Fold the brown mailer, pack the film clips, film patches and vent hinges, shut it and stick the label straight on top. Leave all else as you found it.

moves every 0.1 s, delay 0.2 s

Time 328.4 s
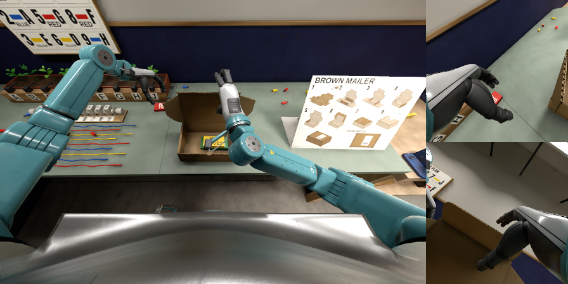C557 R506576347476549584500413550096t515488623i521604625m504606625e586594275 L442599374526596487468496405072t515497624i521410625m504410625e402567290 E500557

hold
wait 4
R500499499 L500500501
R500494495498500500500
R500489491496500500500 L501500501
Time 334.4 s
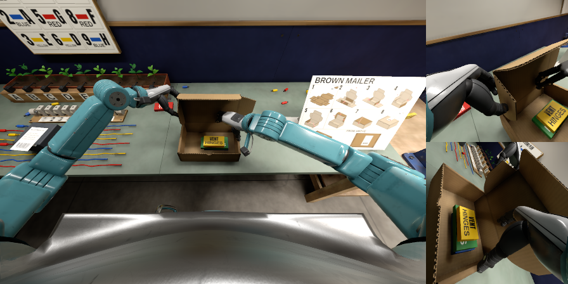C557 R517616341496595530429476566096t515488623i521606624m504606625e602582280 L470597353557582500479514403029t513478625i521432626m504437626e397583272 E500557

L509504502496495488500t502496499i500508499m500504498
L507504503495495487500t502493497i500512498m500506497
Rt507504501 L506504503495496487500t503490496i500511498m500507497
L506505504495496487500
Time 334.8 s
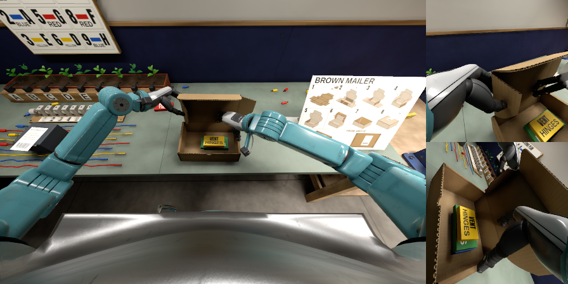C557 R517616341496595530429476566096t515488623i521606624m504606625e602582280 L473598353569572500487512402023t513474624i521435625m504437625e399587270 E500557

L506504504496496488500t502490498m500505499
Rt507505502m499503500 L506504504496497491500i500505499
L505503504497498494500i500505499
Rm499503500 L505503503497498495500i500505499m501504499
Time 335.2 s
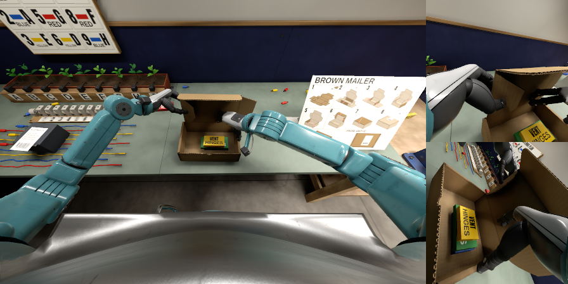C557 R517616341497595530429477566096t515487623i521606624m504606625e602581280 L475599354580560500494508400011t515467623i521440624m504441624e402590268 E500557

L505502503497498496500t500495499i500505499m501504499
L504502504497498496500t500495499i500505499m500504500
L503502503498499496500
Rt507505502m500503499 L502503502t501495499i500504499m500503500
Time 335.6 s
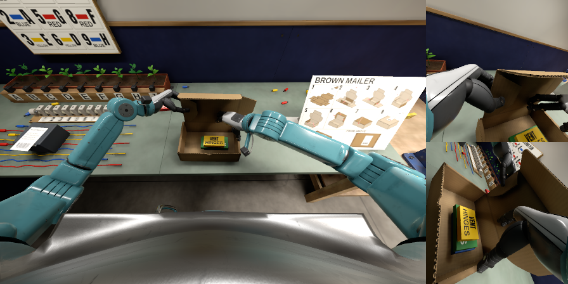C557 R517616341496595530429476566096t515488623i521606624m504606626e602581280 L476599356583555500497504400006t514464622i521443624m505444624e403591268 E500557

L502502501t501495499m500503499
Lt501495499i500504499m500504499
Lt501496499
Lt500497500i499503500
Rm500502499 Lt500499500i499501500m500501500
Lt500499500i500501500
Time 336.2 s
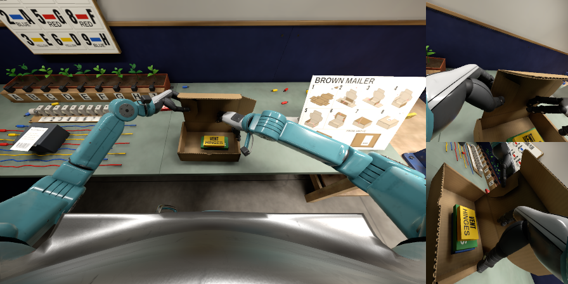C557 R517616341497595530429477566096t515488623i521606624m504607625e602581280 L476599356585553500498503400003t514464623i521445624m504446625e404592268 E500557

Li501500500m500501500
Lt500500499i501499500m500499500
Rm499501500 Lt500501500i500498500m500498500
L502501500t501502499i500498499m500498499
Lt501502500i500498500m500498500
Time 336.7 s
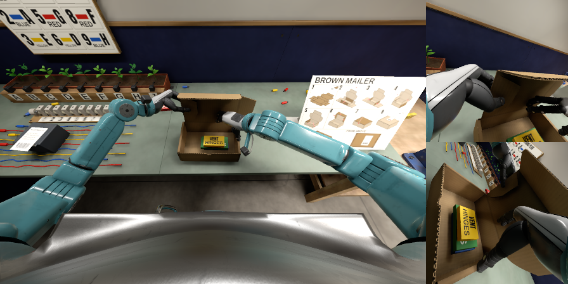C557 R517616342497595530429477566096t515488623i521606624m504607625e602581280 L476599356585553500498503400007t513466623i522443625m504444625e404592268 E500557

Lt501508500i500491500m500489499
Lt502516501i500483500m501485499
Rm500499500 Lt502524501i500478500m500478500
Lt503529500i500480501m500480501
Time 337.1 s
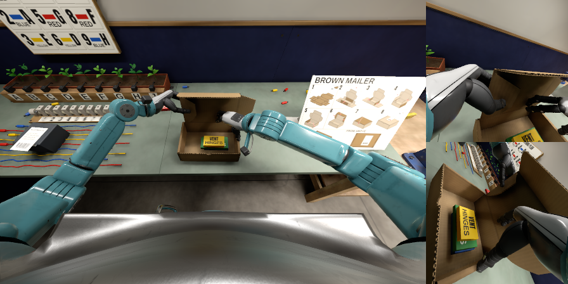C557 R517616342497595530429477567096t516488623i521606624m504608625e601581280 L477599356585553500498503400020t514472623i522437624m504437625e404592268 E500557

Lt502530498i500483501m500481501
Lt502529495i500484500m500483500
Lt502524493i500484500m500483500
Rt505504501 Lt500508498i499488500m500485500
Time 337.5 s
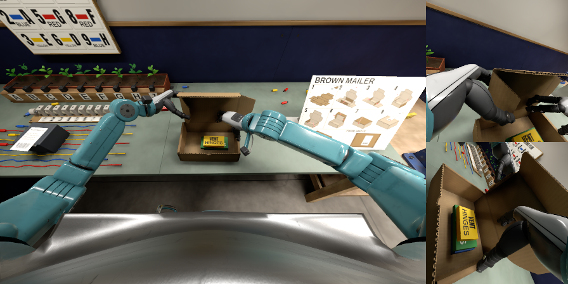C557 R517616342497595530429477567096t516488623i521606624m504607625e601581280 L477599356585553500498503400087t517511622i522409625m504409626e404592268 E500557

Lt498495503i499492499
Lt498490505i500496499
Lt498490504
Lt499493503
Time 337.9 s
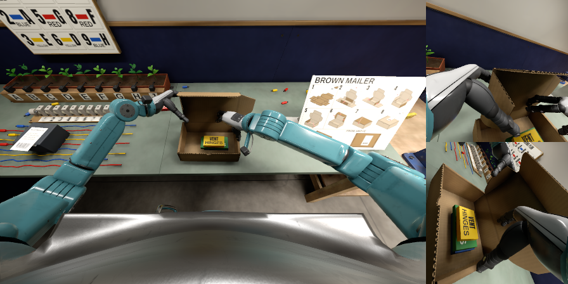C557 R517616342497595530429477567096t516488623i521606624m504607625e601581280 L477599356585553500498503400096t516517621i521395625m504394626e404592268 E500557

L500501501500500501500t499494502
L499500500501501502500
L499499499502501503500t499496501
L498499498502501504500
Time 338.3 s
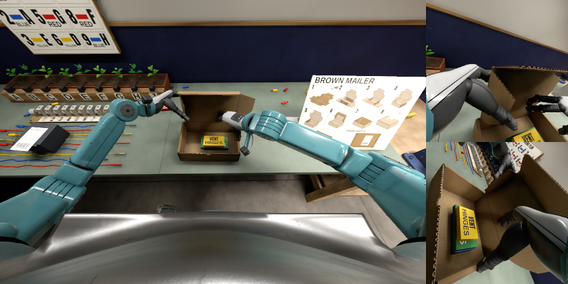C557 R517616342497595530429477567096t516488623i521606624m504607625e601581280 L476599356584554500497504400096t516511624i521394624m504394626e404592268 E500557

L498499497503502506500t499499500
Rt505505501 L497499496503503507500t499501500
Rt504505501 L496498496504503508500t500502500
L495497495505504512500t500503499
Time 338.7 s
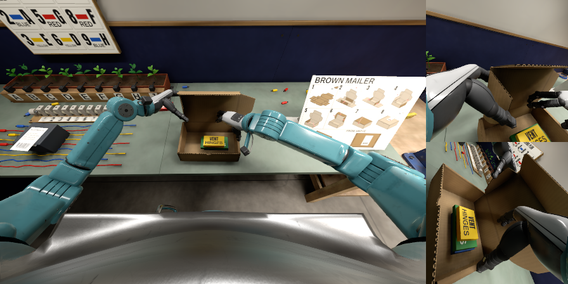C557 R517616342497595530429477567096t516487623i521606624m504607625e601581280 L475599354579561500494508400096t515509624i521394624m504394626e402590268 E500557

L495497495505505515500
Rt504505501 L494498497504505513500t501501500
Rt505506501 L495499498503505510500
Rt504504500 L495499499503504510500
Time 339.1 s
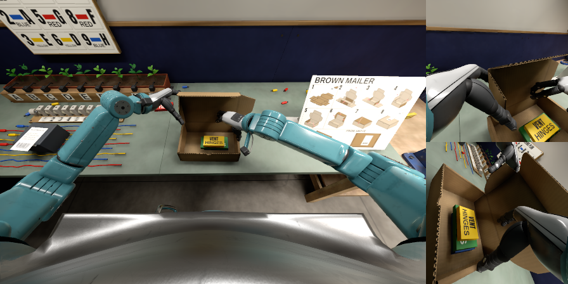C557 R517616342497595530429477567096t515488623i521606624m504607625e601581280 L473598352567574500486513402096t515512623i521394624m504394626e399587270 E500557

L494499500503504510500
Rt505503500 L490498502503504510500
Rt505504501 L487499504503505510500
L487499507503505510500
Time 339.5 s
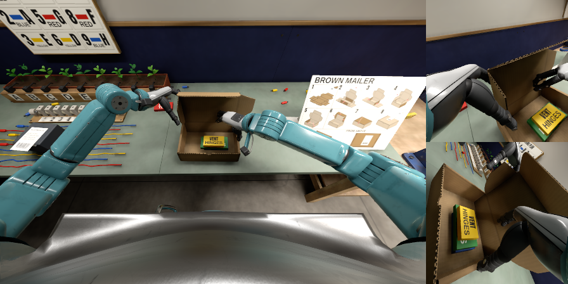C557 R517616341497596529429477567096t515488622i521606624m504607625e601581280 L469598352555583500478514403096t515512623i521394624m504394626e396583272 E500557

R500500496501501502500 L485500509503505510500
R500485484501502502500 L478501512503504508500
R503473471501503503500t504504501e512496493 L471503507504502506500
R510473463499504503500t498499501e518494488 L467506489505500505500
